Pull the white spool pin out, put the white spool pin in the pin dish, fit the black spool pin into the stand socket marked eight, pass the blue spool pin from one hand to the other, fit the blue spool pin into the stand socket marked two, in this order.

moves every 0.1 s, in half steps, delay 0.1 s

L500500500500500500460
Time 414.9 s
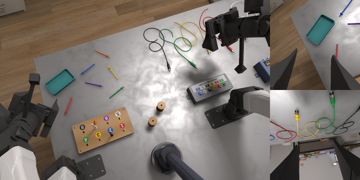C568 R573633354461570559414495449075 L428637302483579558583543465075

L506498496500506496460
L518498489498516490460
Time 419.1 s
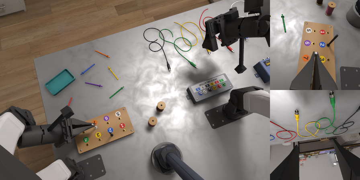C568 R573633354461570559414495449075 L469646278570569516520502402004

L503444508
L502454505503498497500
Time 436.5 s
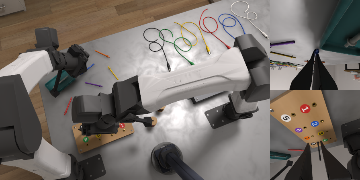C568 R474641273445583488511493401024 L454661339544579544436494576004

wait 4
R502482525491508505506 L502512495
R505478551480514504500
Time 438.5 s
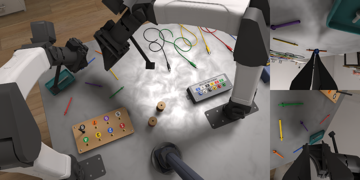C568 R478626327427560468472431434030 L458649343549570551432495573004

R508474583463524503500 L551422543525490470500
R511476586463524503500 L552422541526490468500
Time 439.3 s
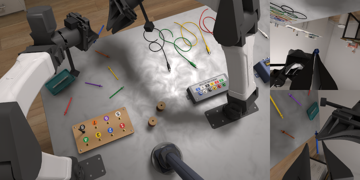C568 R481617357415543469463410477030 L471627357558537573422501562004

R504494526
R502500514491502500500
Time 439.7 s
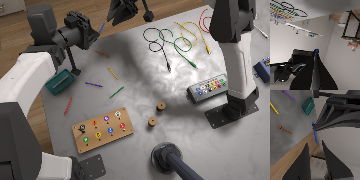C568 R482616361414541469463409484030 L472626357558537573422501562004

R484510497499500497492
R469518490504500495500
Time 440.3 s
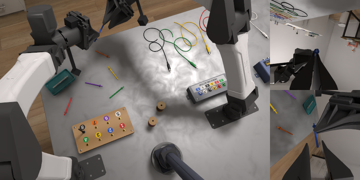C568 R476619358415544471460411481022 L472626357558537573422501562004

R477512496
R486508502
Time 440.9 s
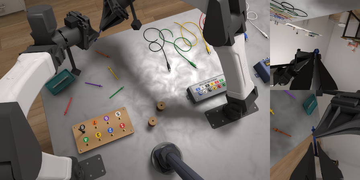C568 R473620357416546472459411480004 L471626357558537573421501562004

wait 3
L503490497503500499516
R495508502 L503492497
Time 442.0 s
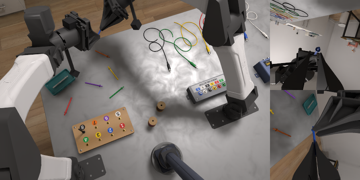C568 R473620357416546472459411479004 L468625354557537573421501561020

R524492443525484498500 L409490474498484499500
R514494421533478500500 L406498490498480499500
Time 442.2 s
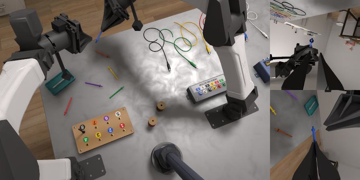C568 R475620354417548471459413474004 L460623351554537576418500558020

R504496409537476501500 L418500497498480499500
R500500408539474502500 L442498502500484500500
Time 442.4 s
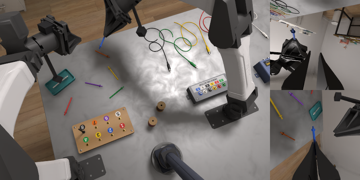C568 R476621346420552469460416463004 L451623350548537579414501552020

R502504409539476502500 L466496502
R504508409537476501500
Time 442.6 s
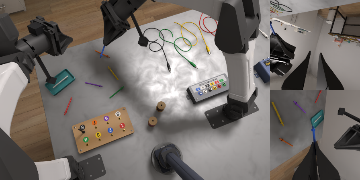C568 R476622338422555469464421450004 L446623350545537581412501548020

R505510412537476501500
R502508413537474501500
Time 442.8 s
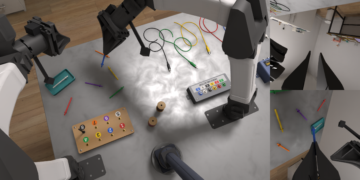C568 R476623329425559469468427440004 L445623350544537582412501547020

R503508411537474501500
R504510409537474501500
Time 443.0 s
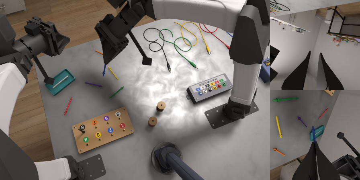C568 R476625321428562469473434430004 L445623350544537582412501547020

R506510410535476501500
R506508410535476501500
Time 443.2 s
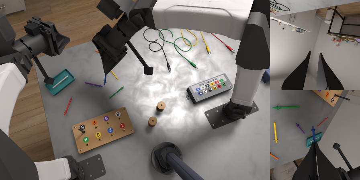C568 R476626312431566470479442421004 L445623350544537582412501547020

R509510409535474501500
R511510408535474501500
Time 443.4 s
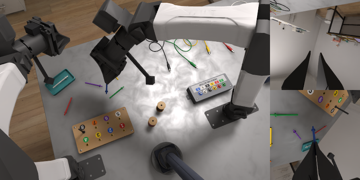C568 R477628304434570472484451414004 L445623350544537582412501547020

R508508411534474502500
R503504411534474502500
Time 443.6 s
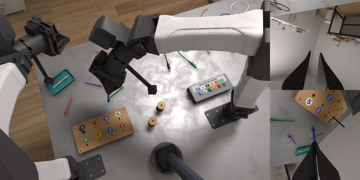C568 R478630295437574474491460409004 L445623350544537582412501547020

R499508411534474502500
R500514410533474500500
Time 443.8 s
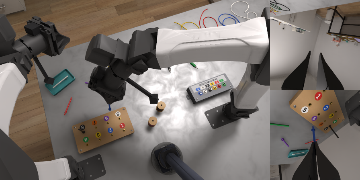C568 R478631287440576477499470405004 L445623350544537582412501547020

R501516410533474500500
R501522417531476499500
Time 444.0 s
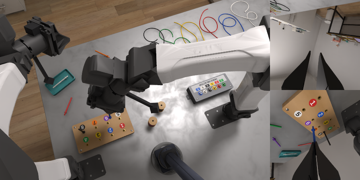C568 R478632278441579480506480402004 L445623350544537582412501547020

R500534436523480497500
R501546459517486497500
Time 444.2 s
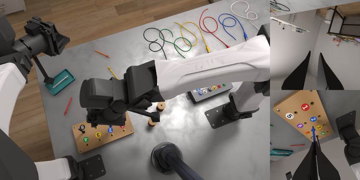C568 R478634271443580484513489401004 L445623350544537582412501547020

R500542476
R500534491
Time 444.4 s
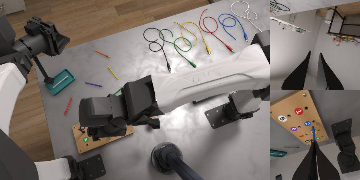C568 R478637268444581485517493402004 L445623350544537582412501547020

hold
R503520499
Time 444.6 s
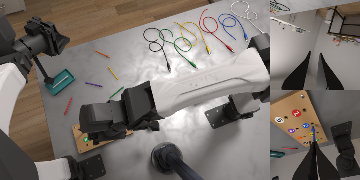C568 R478638267443581484517493402004 L445623350544537582412501547020

hold
hold
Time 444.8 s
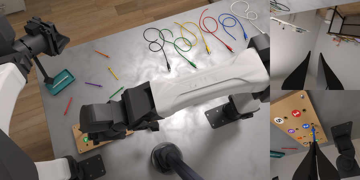C568 R478639267443581484518493402004 L445623350544537582412501547020

R501522503
R499526502
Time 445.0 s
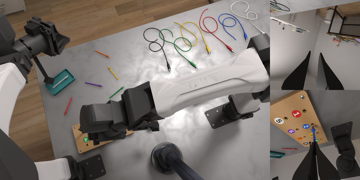C568 R478639267443581484517493402004 L445623350544537582412501547020

R499528502
R501524503503500497500
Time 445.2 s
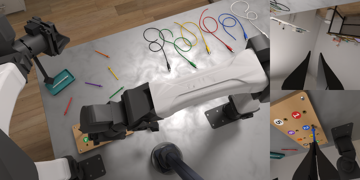C568 R478640267444581485517493402004 L445623350544537582412501547020

R502520501
R501518503502500496500
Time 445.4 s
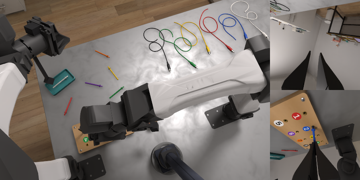C568 R478641267444581485517493402004 L445623350544537582412501547020

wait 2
R500518500
R499518502503500497500
R507522503504500495500
R516530507503500493500
R526548510505500485500
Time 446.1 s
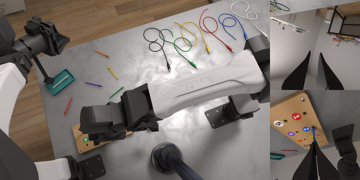C568 R478641267444581485517494402004 L445623350544537582412501547020

R537566510507498479500
R544578514508498473500
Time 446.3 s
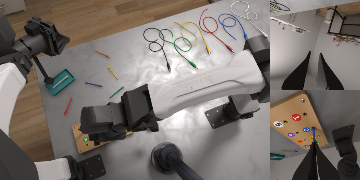C568 R478642267444581485517493402004 L445623350544537582412501547020

R550586516510500469500
R556592517511500467500
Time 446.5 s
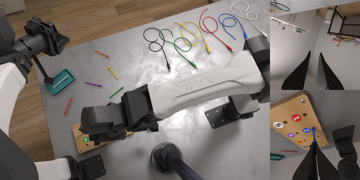C568 R478642267444581484518493402004 L445623350544537582412501547020

R560598519510500463500
R563598520511500461500
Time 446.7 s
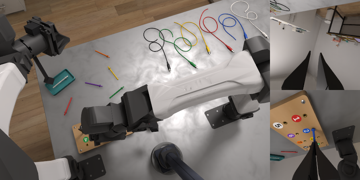C568 R478643267444582484518493402004 L445623350544537582412501547020

R569600518512500459500
R572602520
R575604523513500457500
R575606523
R571602522
R549578518510500469500
R526550514507500484500
R514534508505500489500
R505522504504500495500
R501512503503500497500
R500508504
R514526504504500491500
R524546509505500485500
R528550511506500483500
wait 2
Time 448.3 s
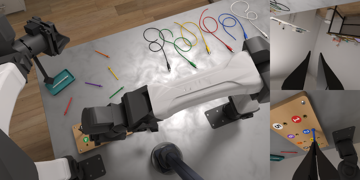C568 R478643267444581484518494402004 L445623350544537582412501547020

R548568515508500473500
R567586517510500463500
R575596519510500458500
R577600524511500457500
R564584518510500465500
R546564515510500474500
R531548510507500481500
R518534508505500489520
R515528505504500491500
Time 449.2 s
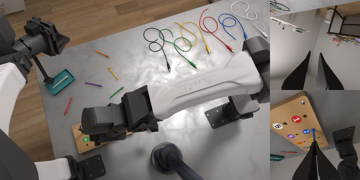C568 R478643267444581484518494402015 L445623350544537582412501547020

R516522507
R529496509502500495500
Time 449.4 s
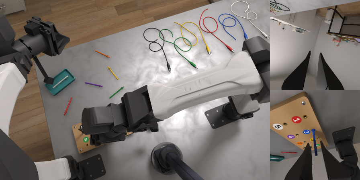C568 R479643267444582485518494402024 L445623350544537582412501547020

R544468509501500498521
R562440513
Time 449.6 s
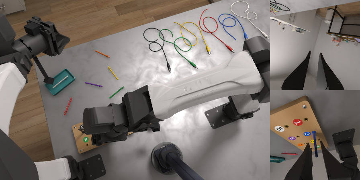C568 R482643268446583485518494402044 L445623350544537582412501547020

R568424514
R562432513500502504500
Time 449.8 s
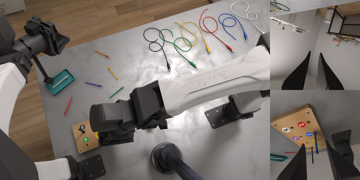C568 R488636269446583485518494402045 L445623350544537582412501547020

R550456512
R534482507
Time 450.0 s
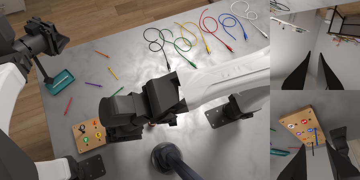C568 R492631270444581485518494402045 L445623350544537582412501547020

R520496505
hold
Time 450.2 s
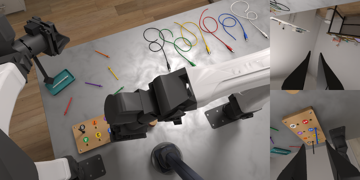C568 R493630270444582485518494402045 L445623350544537582412501547020

hold
hold
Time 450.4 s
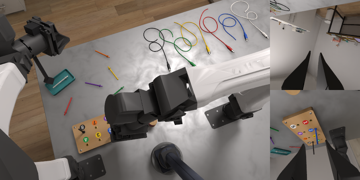C568 R493630270444582485518494402045 L445623350544537582412501547020

hold
hold
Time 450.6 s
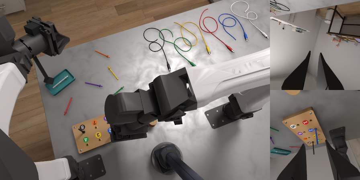C568 R493630270444582485518494402045 L445623350544537582412501547020

hold
hold
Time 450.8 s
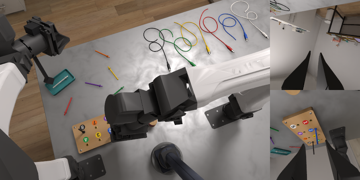C568 R493630270444582485518494402045 L445623350544537582412501547020

hold
hold
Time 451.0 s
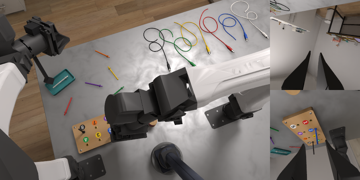C568 R493630270444582485518494402045 L445623350544537582412501547020

done
